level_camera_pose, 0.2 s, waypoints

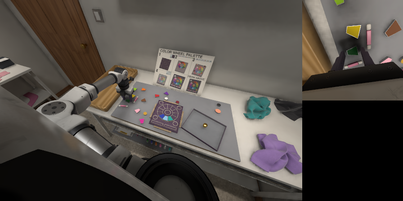R -176 560 505, 0 100 1, 96 1 -29, 47. Base. Camera 1360, 0 75 66, 100 0 0
R456640376500600501596501471047 B500500500

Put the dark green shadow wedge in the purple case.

R456641376500600501596501471047
